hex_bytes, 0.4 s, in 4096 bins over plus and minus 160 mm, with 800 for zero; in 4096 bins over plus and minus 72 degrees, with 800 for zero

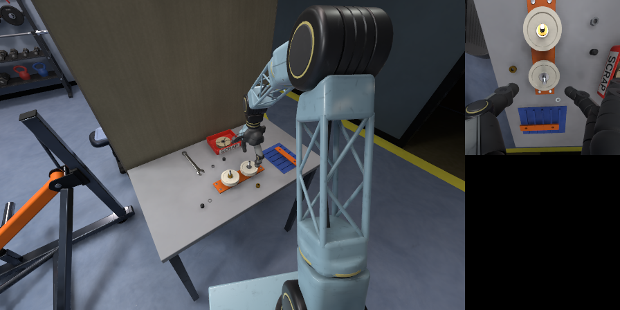R 88 662 695, 0 100 0, -47 0 88, 90, tips 0 -59 176, 30 123 159, 0 55 178, -30 124 157. Camera 788, 0 69 73, 100 0 0

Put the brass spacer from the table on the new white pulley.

80F6059127FA803B9D94580084680180080080080074E733800800800
